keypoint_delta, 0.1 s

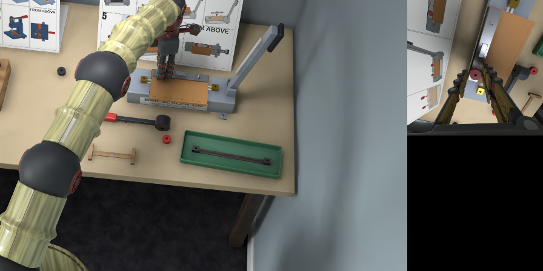R 54 1569 1118, -1 100 0, 27 0 -96, 33. Camera 1665, 10 86 49, 99 -11 0

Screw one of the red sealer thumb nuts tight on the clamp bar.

R499500500479500488523501513
